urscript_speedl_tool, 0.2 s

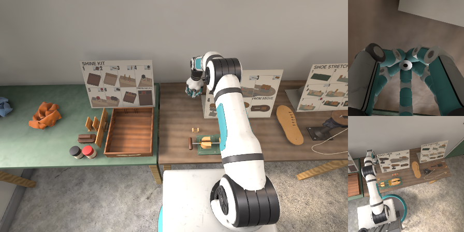R 130 870 728, 0 100 0, -64 0 -77, 14, tips 0 -15 146, 14 -5 146, 8 12 146, -9 12 146, -14 -4 147. Base. Camera 917, 0 84 54, 100 0 0

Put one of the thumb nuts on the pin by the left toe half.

speedl(in_tool([0.000, -0.002, -0.006, 0.00, 0.00, 0.00]), a=5)
rq_move(255)
set_thumb([0.000, 0.000, 0.000])
set_index([0.000, 0.000, 0.000])
set_middle([0.000, 0.000, 0.000])
set_ring([0.000, 0.000, 0.000])
set_little([0.000, 0.000, 0.000])
set_base([0.000, 0.000, 0.00])
